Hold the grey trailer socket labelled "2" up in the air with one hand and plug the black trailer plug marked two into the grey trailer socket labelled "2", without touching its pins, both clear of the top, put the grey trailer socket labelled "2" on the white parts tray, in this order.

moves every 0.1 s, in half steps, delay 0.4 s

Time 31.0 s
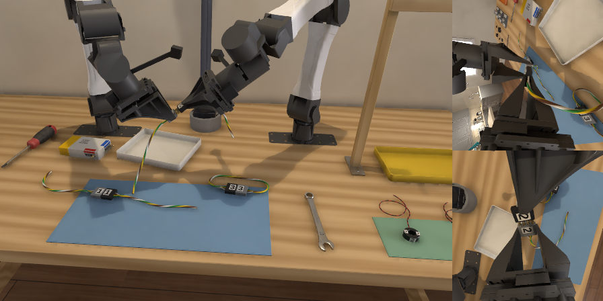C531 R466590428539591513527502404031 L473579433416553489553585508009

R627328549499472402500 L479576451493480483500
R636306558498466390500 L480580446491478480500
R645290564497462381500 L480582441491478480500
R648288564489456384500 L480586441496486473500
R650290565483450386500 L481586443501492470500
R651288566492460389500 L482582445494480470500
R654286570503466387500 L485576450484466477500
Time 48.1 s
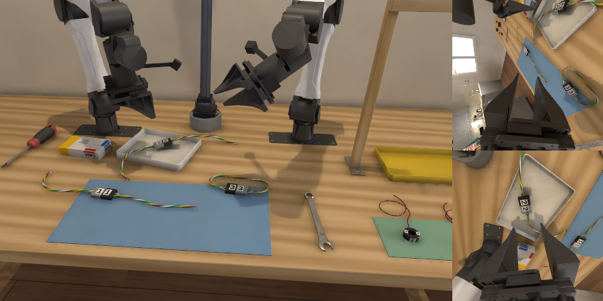C531 R445601455501600505536504407048 L494573428417553486553585508034

hold
hold
hold
hold
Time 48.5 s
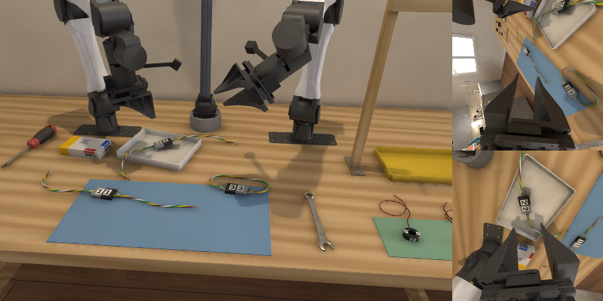C531 R445601455501600505535504407048 L494573428417553486553585508034

done
